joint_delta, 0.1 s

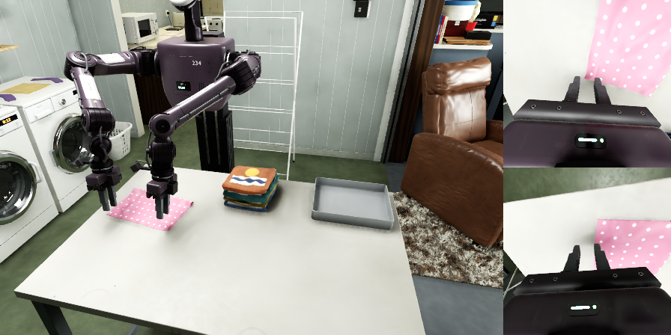R joints 101 21 -122 73 -55 10 58, 622 -131 864, 19 7 -98, -98 5 -19, 26. L joints 99 10 -120 65 -58 13 56, 628 62 866, 18 -7 -98, -98 5 -18, 26. Torso joints 706. Base. Camera 1370 522 1513, -84 -19 -51, -21 98 -1

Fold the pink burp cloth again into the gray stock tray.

R499499500497500502499500 L500501500501500500500500 B500500500
